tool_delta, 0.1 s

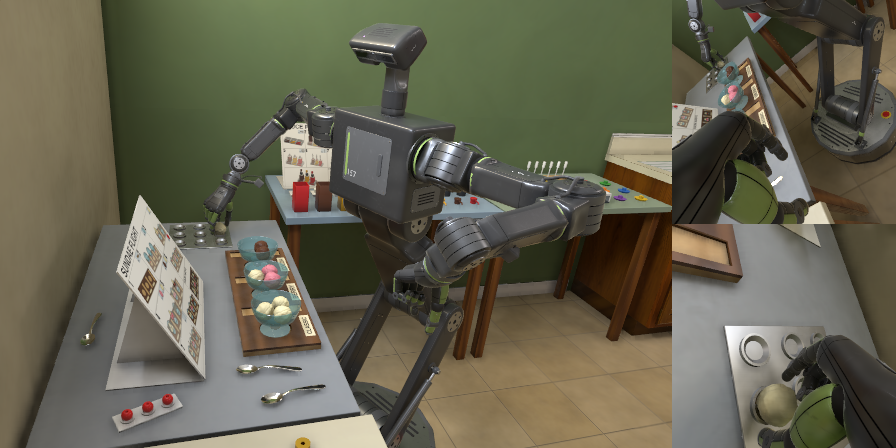R -342 689 1596, -8 99 15, -48 9 -87, 36, tips 15 12 124, 15 81 126, 7 44 74, -10 40 66, -22 39 60. L 194 489 787, 0 100 0, 28 0 -96, 28, tips 15 -17 124, 16 -77 125, 6 -44 74, -10 -40 66, -21 -39 59. Base. Camera 722, 3 38 93, 100 -8 0

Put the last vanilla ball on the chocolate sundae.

R500500500500500500495t500506500i500495500m500500500r500500499l500500500 L500500500500500500499t500500500i500500500m500500500r500500500l500500500 B500500500
